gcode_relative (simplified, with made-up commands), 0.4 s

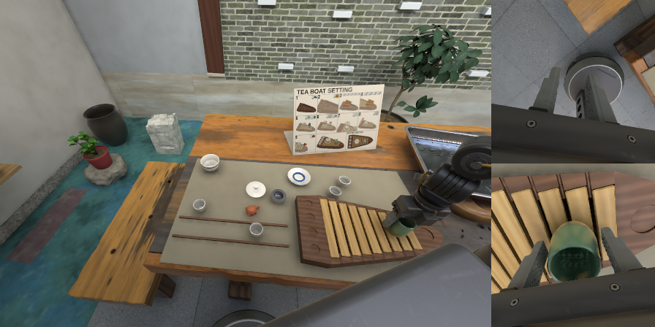R 244 -573 87, 0 0 -100, -40 -91 0, 69. L 399 430 260, 0 0 -100, 24 -97 0, 32. Base. Head -19 46. Camera 126 -26 660, 66 -22 -72, -32 -95 0

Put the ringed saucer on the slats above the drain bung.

T1 G91 G1 X68.2 Y-9.9 Z20.5 A0.0 B0.0 C0.0 S109.5
